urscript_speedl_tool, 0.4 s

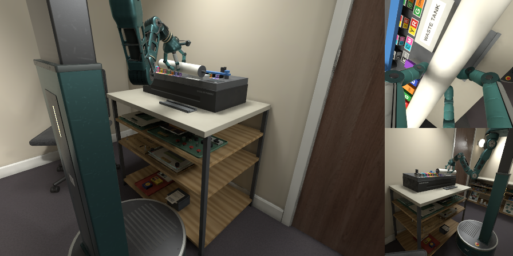R -81 123 1138, 21 95 25, -69 32 -65, 49, tips 0 -51 153, 21 12 148, -21 12 148. Base. Camera 1107, 1 38 92, 100 -2 0

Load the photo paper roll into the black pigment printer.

speedl(in_tool([-0.084, -0.244, 0.009, -0.03, 0.04, 0.06]), a=5)
rq_move(196)
set_thumb([0.000, 0.000, 0.000])
set_index([0.000, 0.000, 0.000])
set_middle([0.000, 0.000, 0.000])
set_base([0.000, 0.000, 0.000])
